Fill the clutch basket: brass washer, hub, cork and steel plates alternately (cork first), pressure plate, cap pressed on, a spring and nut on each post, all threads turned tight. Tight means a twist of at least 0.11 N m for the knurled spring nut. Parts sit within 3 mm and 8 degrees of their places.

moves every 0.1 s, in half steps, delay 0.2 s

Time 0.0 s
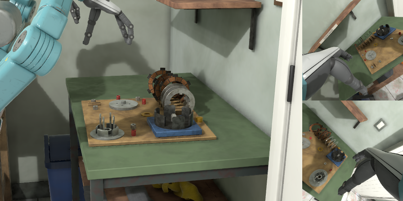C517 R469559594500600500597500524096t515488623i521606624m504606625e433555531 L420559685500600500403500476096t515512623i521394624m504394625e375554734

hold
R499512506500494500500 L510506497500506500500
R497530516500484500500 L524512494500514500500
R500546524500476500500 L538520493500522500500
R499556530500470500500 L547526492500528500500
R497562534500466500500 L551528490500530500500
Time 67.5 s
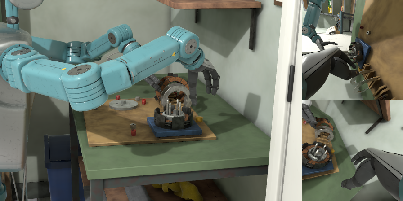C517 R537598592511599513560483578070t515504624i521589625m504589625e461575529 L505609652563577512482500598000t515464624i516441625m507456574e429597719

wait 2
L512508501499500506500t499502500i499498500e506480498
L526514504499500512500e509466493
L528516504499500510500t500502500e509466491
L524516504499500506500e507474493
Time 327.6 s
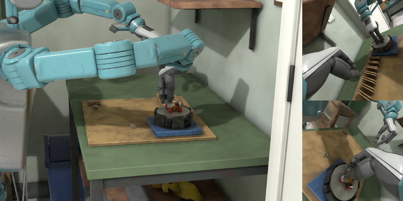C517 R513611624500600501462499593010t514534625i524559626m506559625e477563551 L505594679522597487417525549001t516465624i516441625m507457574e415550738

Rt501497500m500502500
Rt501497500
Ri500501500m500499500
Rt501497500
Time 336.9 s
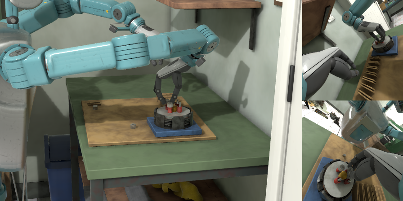C517 R513612624500600499404500528008t512535624i524558625m506558625e486564577 L505594679522597487417525550001t516465624i516441625m507457574e415550738

R498498496502562500500
R498498496502562500500
R498500498500562500500t510521492m498488494
R498500498500562500500
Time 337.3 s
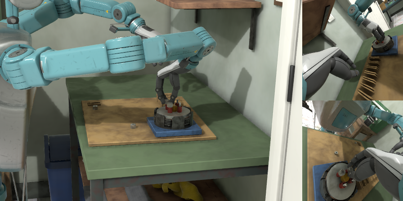C517 R513612624500600500427500568007t510536623i524557624m507559626e483563564 L505594679522597487417525549001t516465624i516441625m507457574e415550738

R498498498500556500500e476492450
R498498500500532500500t511520493
hold
hold
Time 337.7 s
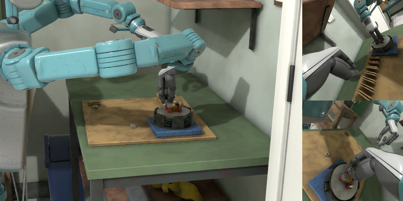C517 R513612623500600500460500592006t511537623i524556624m505559626e478563552 L505594679522597487417525550001t516465624i516441625m507457574e415550738

Rt510518493i498494498m500488494
Rt504508498i499497499m500495498
Rt499500500i500500499m500501500
Rt499499500i500501500
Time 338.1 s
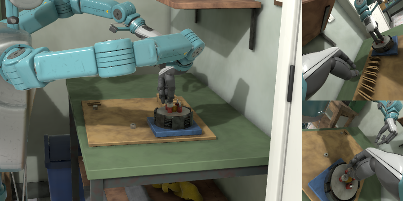C517 R513611623500600500461500592006t512537624i524557624m505559625e477563551 L505594679522597487417525549001t516465624i516441625m507457574e415550738

Rt500499500i500502500m500501500
Rt501498499i500502500m500502499
Ri500503500m500502500
Ri500502500m500502500
Rt501498500i500501500m500501500
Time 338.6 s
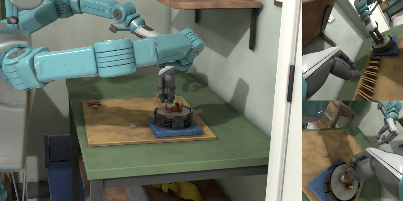C517 R513611624500600500461500592011t511534623i524559624m505562625e477562551 L505594679522597487417525549001t516465624i516441625m507457574e415550738

Ri500499500
hold
R502492500t501498501
R502480500
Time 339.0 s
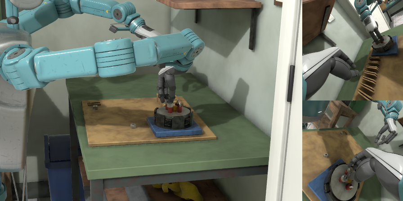C517 R513611624500600500461500592013t511533623i524560624m505563625e477562551 L505594679522597487417525549001t516465624i516441625m507457574e415550738

R502480500500470500500t501499501
R502490500500428500500
R502500504500404500500t502500500i500501500m501500500e536500593
R502502504500398500500t502500500i500502501
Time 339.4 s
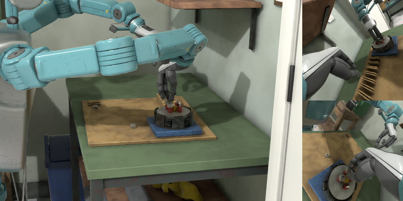C517 R513608623500600500447500585015t512531624i524560624m505563625e478562553 L505594679522597487417525550001t516465624i516441625m507457574e415550738

R500500502500396500500t502500500
R500502502498398500500i500502501m501500500e516502599
R500506502498428500500t501500500
R498510500498468500500
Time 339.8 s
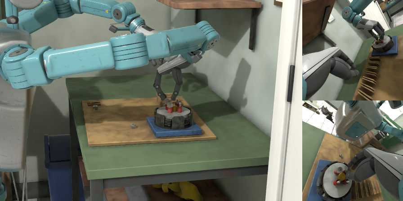C517 R513608624500600501403500526016t514531624i524562625m506563625e485563574 L505594679522597487417525549001t516465624i516441625m507457574e415550738

R498514498
R500514498
R500510500500500500500
R500504500
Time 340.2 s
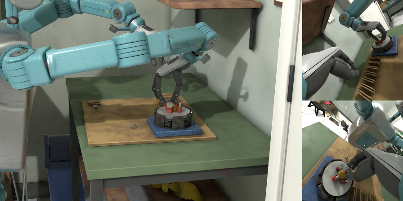C517 R513611624500600500400500503016t514531624i524562626m506563625e486564582 L505594679522597487417525550001t516465624i516441625m507457574e415550738

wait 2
Rt501500500i499498500m500499500
Rt501504500i499494500m500495500
hold
Ri500494500m500495500
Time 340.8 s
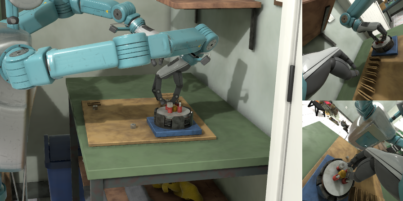C517 R513611624499600500400499502016t515531624i524562626m506563625e486564582 L505594679522597487417525549001t516465624i516441625m507457574e415550738

Rt500504499i500497499m500498499
Rt501513496i499494497m499494497
Rt502521492i498490495m499491495
Rt502521492
Rt502521492i498489496m500490496
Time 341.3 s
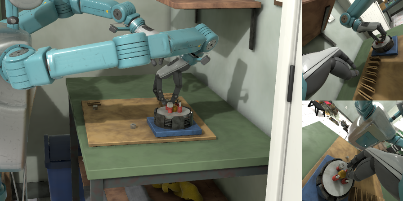C517 R513611624500600500400500503010t515534624i524557626m506559625e486564582 L505594679522597487417525549001t516465624i516441625m507457574e415550738

R500500500500518500500
R500500498500544500500i497489496
R500500498500560500500e494496448
R500500498500562500500
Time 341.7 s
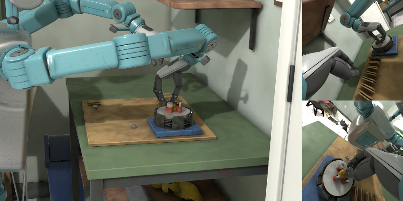C517 R513612624500600500400500508007t515535624i525557625m506558625e486564581 L505594680522597487417525549001t516465624i516441625m507457574e415550738

R498500498500562500500
R500500498500564500500e483496435
R500498498500564500500t509520492i498492497m499488494
R500498498502562500500
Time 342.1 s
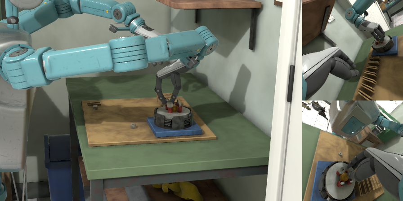C517 R513612624500600500414500551006t510536623i524555625m507559626e484564569 L505594679522597487417525549001t516465624i516441625m507457574e415550738

R500500500502544500500t513520493
R500498500500520500500
hold
Rt514520492m498486493
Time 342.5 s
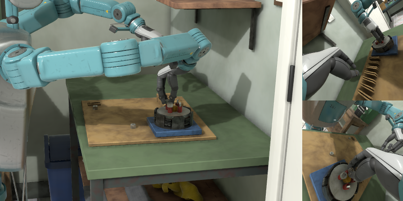C517 R513612623499600500440499580006t508537623i524554624m507560626e480564557 L505594679522597487417525549001t516465624i516441625m507457574e415550738

hold
hold
Rt509513496i499495498m500491496 L487488513500494502500
Rt502503499i500499499m501498499 L474474530502488504500
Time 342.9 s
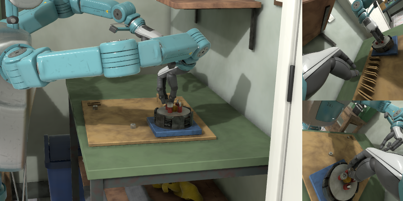C517 R513611623499600500443500582006t509536623i524554625m506560625e480564556 L505594679522597487417525549001t516465624i516441625m507457574e415550738

R498488500t499499500i499500500m501501500 L468460547502482506500
R496478502t499499500i499501500m500502500 L469456557502478506500
R485472511500496500500t500499500i500502500m500502500e498484504 L469452565503476508500
R468478525500490500500t500498500i500502500m500502500e499478508 L473454564503478508500
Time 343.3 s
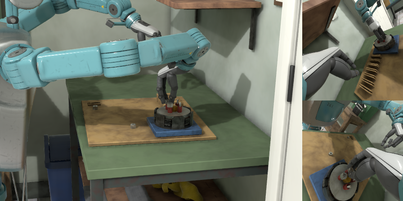C517 R513611623499600500443500582009t509535623i524555625m506561626e480564556 L501589685520597490413523543001t516465624i516441625m507457574e409545741

R445490543500482500500t503497500i500506500 L482466550502484506500
R428500554500476500500t504497501 L490480529502490504500
R419508561500472500500t505498501 L497492512
R415514561500472500500i500502501e511494533
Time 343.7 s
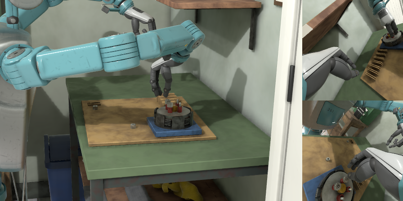C517 R506606629499600500437500578013t510533623i524558625m506563626e480560558 L495580698517598494406518529001t516465624i516441625m507457574e401539744

R415518561500472500500e511492541 L500500500
R415522559500474502500e512496543
R415524559502474502500t501500500e512496553
R417524559502472500500
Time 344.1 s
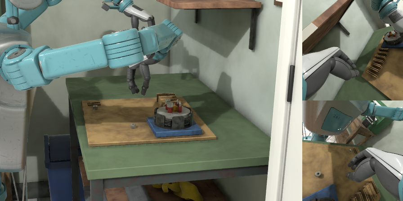C517 R488609642500600499422500563018t514531624i524563626m506563626e482559565 L495579700516599495405517527001t516465624i516441625m507457574e400539744

R417526561500472500500
R417526559500474502500
R417526559500474502500e505504578
R420526557502474500500e499500580
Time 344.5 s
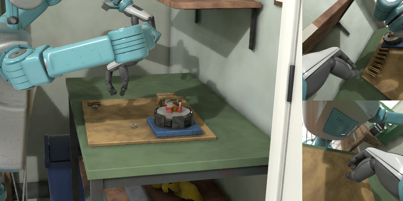C517 R470614655500600500411500546017t515531624i524563626m506563626e484559578 L495579700516599495405517527001t516465624i516441625m507457574e400539744

R439520541502480500500
R466512523500488500500
R487506509
hold
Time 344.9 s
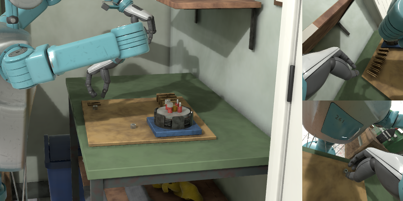C517 R453620666500600500404500529017t515531624i524563626m506563626e485559594 L494579700516599495405517527001t516465624i516441625m507457574e400538744

hold
hold
hold
R500518500502500500500t500496500i500504500m501503500
R500538500
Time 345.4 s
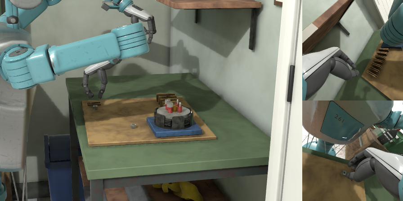C517 R451620668500600499404500527017t515531624i524563626m506563626e485560596 L495579700516599495405517527001t516465624i516441625m507457574e400539744

R500542500t500497500
R500534500e502514506
R500524500e502508500
R500516500e502508500
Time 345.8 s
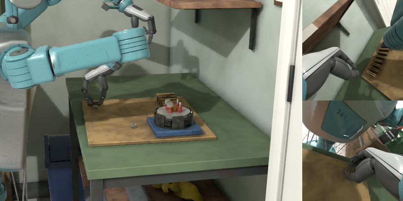C517 R452626668500600500404500527024t515527624i524566626m507566626e485564596 L495579700516599495405517527001t516465624i516441625m507457574e400539744

R500508500e500502502
hold
hold
hold
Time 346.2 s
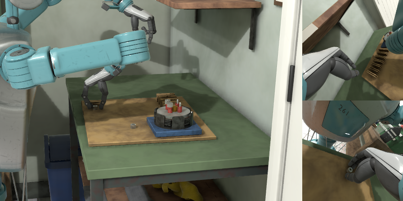C517 R452630668500600500404500527024t515527624i524567626m507566626e486565597 L495579700516599495405517527001t516465624i516441625m507457574e400539744

Rt500503500i500496499m500496499
Rt500505500i500494499m500494499
Rt500505500i500495500
Rt500504500i500496500m500495500
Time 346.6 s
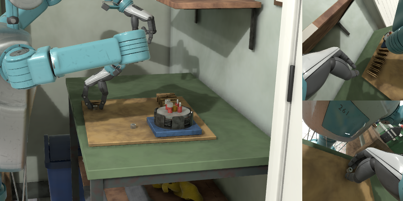C517 R452630668500600500404500527023t515528624i524566626m507566626e486565597 L495579700516599495405517527001t516465624i516441625m507457574e400539744

Rt500504500i500496500m500496500
Rt500504500i500495500m500496500
Rt500499500i500497500m500501500
Rt500505498i500499499m499498499
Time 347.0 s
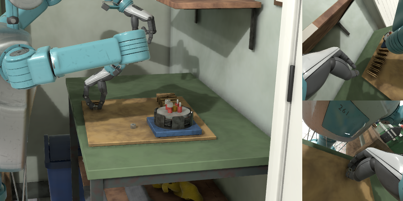C517 R452630668500600500404500527012t515533625i524559625m507559625e486565597 L495579700516599495405517527001t516465624i516441625m507457574e400539744

Rt501510497i499498498m499496498
hold
Ri499497499
Rt500507498i499496499
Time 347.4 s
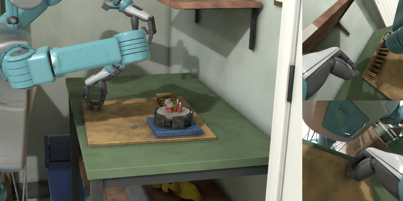C517 R452630668500600500404500527009t515534624i524559625m506559625e486565597 L495579700516599495405517527001t516465624i516441625m507457574e400539744

hold
R500494500m500495498
R504484498500502500500
R517466489500506500500
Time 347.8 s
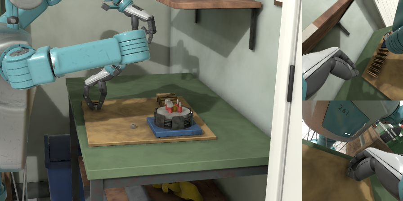C517 R452630668500600500404500527009t515535624i524559625m506559625e486565597 L495579700516599495405517527001t516465624i516441625m507457574e400539744

R532450477500510502500
R553446461500514500500t500508498e499478438
R570452450500518500500e496478428
R580458445500518500500e494486428
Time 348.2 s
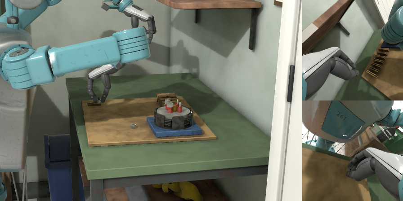C517 R457622664499600500405499532009t515535624i524559625m506558625e486562592 L495579700516599495405517527001t516465624i516441625m507457574e400539744

R582464443500518500500t500509497i499495499e493492436
R583468441500518500500t500510497e491498437
R585472441498518500500t500511496i499494498m500494497e489498445
R585474441498520500500m500494498e490500455 Le496492496
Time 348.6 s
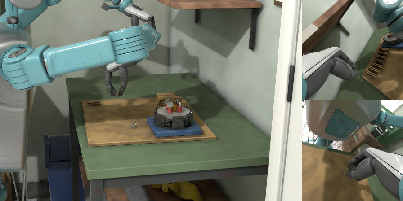C517 R474613652500600501411499545009t515535624i523559625m506558625e484559577 L494579700517599495405517527001t516465624i516441625m507457574e400539744

R585476441498520500500e491504461
R585478439500518498500i499495498e491500469
R585482439500518498500
R587484441498518500500
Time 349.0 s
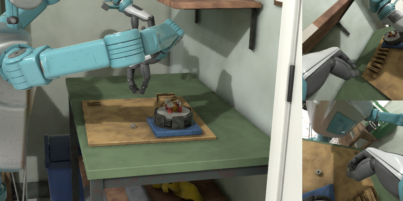C517 R492608639499600501418499558008t515535624i524558625m507558625e482560566 L494579700517599495405517527001t516465624i516441625m507457574e400538744

R587488441498520500500
R587492441500520498500e502502502
R582498443500518498500e503502508
R559504459498512498500
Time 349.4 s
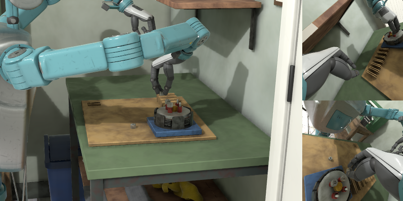C517 R511604625499600501428499569008t515535624i524558625m507558625e482561562 L495579700516599495405517527001t516465624i516441625m507457574e400538744

R534510477498508498500
R515508491
hold
hold
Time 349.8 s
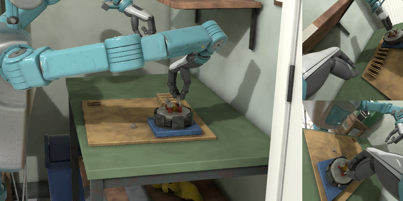C517 R522606617500600501434499575008t515535624i524558625m507558625e482562564 L495579700516599495405517527001t516465624i516441625m507457574e400538744

hold
hold
R500506500
R502514500
R502518500
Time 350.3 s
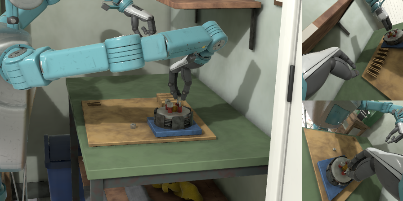C517 R522606617500600500434500575008t515535624i524558625m507558625e482562564 L495579700516599495405517527001t516465624i516441625m507457574e400538744

R500516500
R500514500
R500512500500508500500
R500506500498544500500
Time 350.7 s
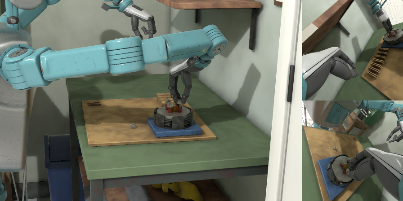C517 R522609617500600500434500575008t515535624i524558625m507558625e483564564 L495579700516599495405517527001t516465624i516441625m507457574e400538744

R500506498498584500500e465492417
R500506498500606500500
R500506498502608500500
R498506498502602502500e452490434
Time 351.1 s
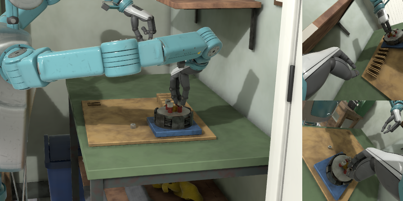C517 R523610618500600499452501588009t515534624i524558625m507558625e479563555 L494579700516599495405517527001t516465624i516441625m507457574e400538744

R498506498502596502500
R498506498500590500500
R498506500500586500500e487502483
R498506500500586502500e499514494
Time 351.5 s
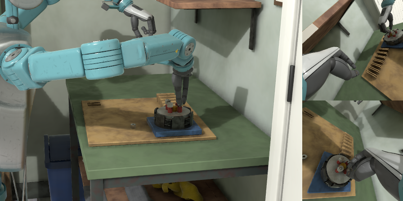C517 R522610617500600500534500594008t515535624i524558625m507558625e469561540 L494579700516599495405517527001t516465624i516441625m507457574e400538744

R498506500500590502500e513518507
R498506500500596500500
R498506500500604500500
R498506500500608500500t500510497m499493497
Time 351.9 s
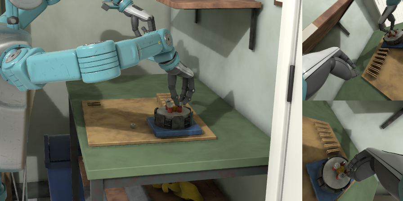C517 R522610618500600500584500555008t514535624i524558625m507558625e469563539 L495579700516599495405517527001t516465624i516441625m507457574e400538744

R500506500498610500500e539464585
R500506500498610500500e536462597
R498506500498610500500e529462602
R500506500498610500500
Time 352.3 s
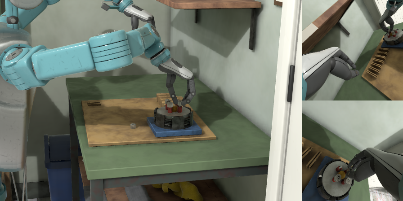C517 R522610618500600501598500480008t514535624i524558625m506558625e476557552 L494579700516599495405517527001t516465624i516441625m507457574e400538744

R500506500498610500500e520490595
R498506500498606500500e511490587
R498504502498572500500
R498504500500530500500
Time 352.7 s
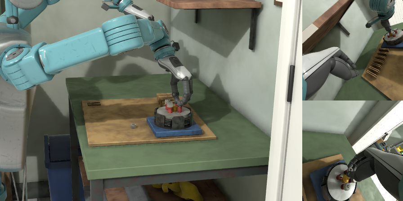C517 R522610618500600500553500415008t514535624i524558625m506558625e481552573 L494579700516599495405517527001t516465624i516441625m507457574e400538744

hold
hold
Rt501509498i499496499m500495498
Rt500504499i500498500m500498499
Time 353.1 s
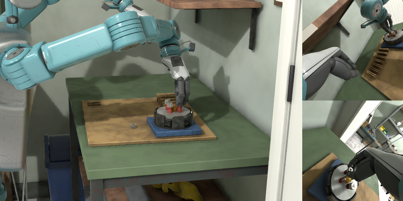C517 R522610618501600500524500403008t514535624i524558625m506558625e482551580 L495579700516599495405517527001t516465624i516441625m507457574e400537743

Rt500499500i500501500m500501500
Rm500501500
Rt500498500i500502500m500502500
Ri500501500m500501500
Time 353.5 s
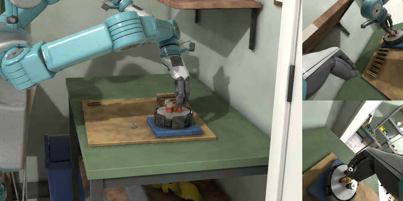C517 R522610618501600500524500403011t514534624i524559625m506559625e482551580 L494579700516599495405517527001t516465624i516441625m507457574e400537744

hold
R500498500
R500494500
R500486502i499500499
R500480502t500501500
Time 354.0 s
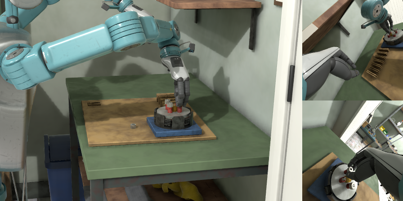C517 R522610618500600500524500403013t514532624i524561625m506560625e482551580 L495579700516599495405517527001t516465624i516441625m507457574e400537744

R500484500
Rt500500499m500502500
Rt500499500i501501501
R500500500
